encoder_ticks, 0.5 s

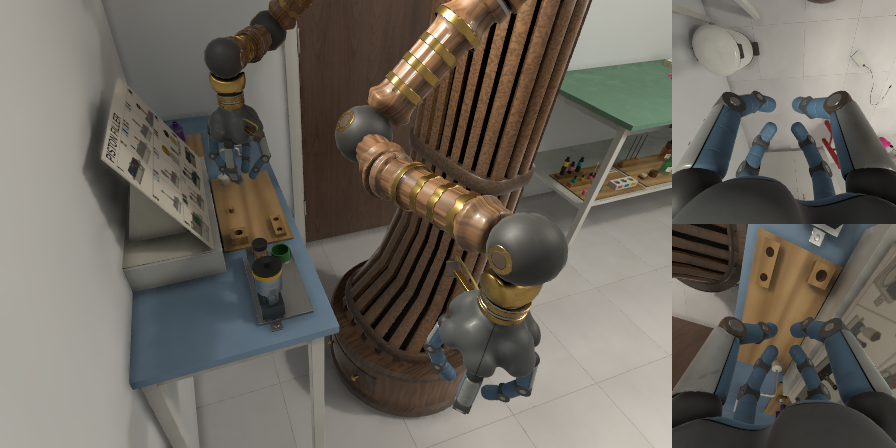R joints 60 47 -102 119 47 -101 95, 518 -162 944, 0 1 -100, 81 -59 -1, 33, tips 0 -27 179, 26 0 179, 0 26 179, -27 0 179. L joints -27 42 99 115 -43 -104 -56, 416 545 925, -2 -2 -100, -86 -50 2, 40, tips 0 30 179, 30 0 179, 0 -30 179, -30 0 179. Torso joints 511. Base. Camera 775 732 1514, -40 -66 -63, -86 51 2
2731,2585,887,3396,2583,904,3127,33,0,-27,179,26,0,179,0,26,179,-27,0,179,1737,2520,3175,3352,1562,870,1415,40,0,30,179,30,0,179,0,-30,179,-30,0,179,511,0,0,2048

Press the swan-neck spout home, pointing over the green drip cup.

2907,2611,899,3411,2613,898,3148,34,0,-27,179,27,0,179,0,26,179,-27,0,179,1737,2521,3175,3352,1561,870,1415,40,0,30,179,30,0,179,0,-30,179,-30,0,179,510,0,0,2048
